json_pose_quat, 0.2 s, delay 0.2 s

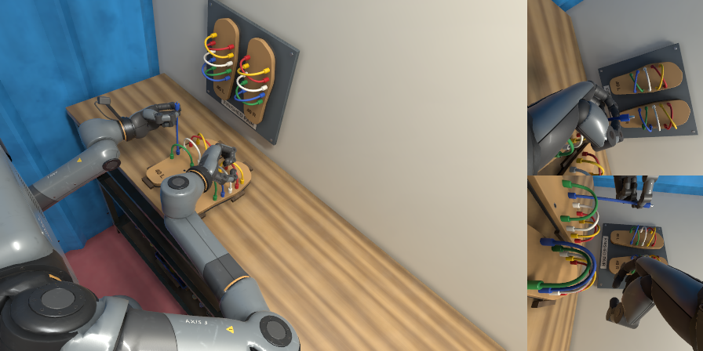R 559 0 137, 84 -23 -50, 42 86 31, 8, tips 17 29 108, 25 63 109, 6 43 75, -13 40 66. L 522 208 188, 76 -61 21, -64 -67 37, 0, tips 18 -34 109, 24 -52 110, 6 -44 75, -13 -40 67. Base. Camera 166 -424 779, 51 42 -75, 75 -65 15
{"right": {"position": [0.559, 0.000, 0.137], "rotation": [0.500, 0.268, 0.823, 0.024], "gripper": 0.008, "thumb": [0.017, 0.029, 0.108], "index": [0.025, 0.063, 0.109], "middle": [0.006, 0.043, 0.075], "ring": [-0.013, 0.040, 0.066]}, "left": {"position": [0.522, 0.208, 0.188], "rotation": [0.394, 0.622, -0.088, 0.671], "gripper": 0.000, "thumb": [0.018, -0.034, 0.109], "index": [0.024, -0.052, 0.110], "middle": [0.006, -0.044, 0.075], "ring": [-0.013, -0.040, 0.067]}, "base": [0.000, 0.000, 0.000]}

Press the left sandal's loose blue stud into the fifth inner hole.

{"right": {"index": [0.026, 0.064, 0.109], "ring": [-0.013, 0.040, 0.067]}, "left": {"thumb": [0.023, -0.064, 0.088], "index": [0.022, -0.026, 0.085], "middle": [0.006, -0.044, 0.070], "ring": [-0.013, -0.040, 0.062]}}
